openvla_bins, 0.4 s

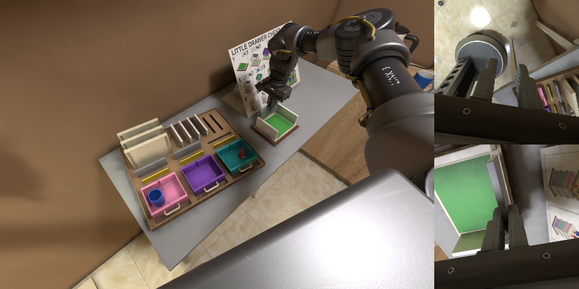R 228 -158 834, 0 61 79, -65 -60 47, 7. L -496 118 286, 0 61 80, 9 -79 60, 26. Base. Camera 646, 0 -61 -79

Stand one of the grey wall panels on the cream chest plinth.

128 132 132 128 128 128 0 128 128 128 128 128 128 60 128 128 128
